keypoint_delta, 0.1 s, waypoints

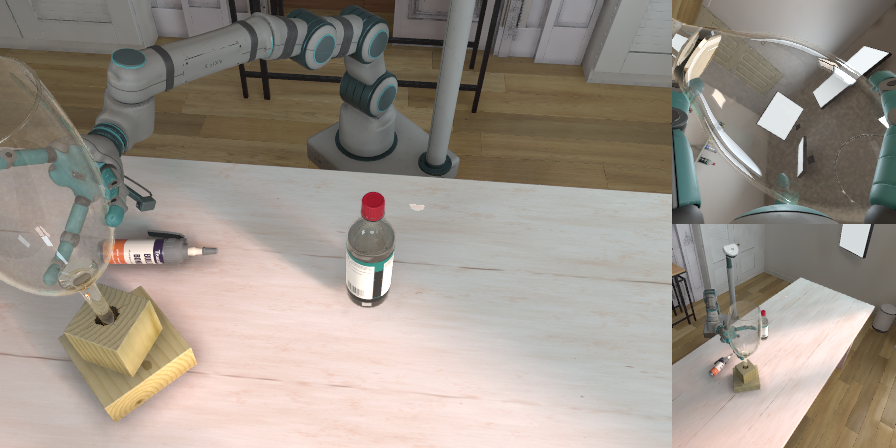R -405 656 520, -19 -14 -97, 22 -97 10, 184, tips 0 -112 174, 102 55 172, -94 52 177. Camera 1063, 0 78 62, 100 1 0

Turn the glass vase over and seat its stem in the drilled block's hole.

R497522487501516509497514486t503516506i433478510m557488506
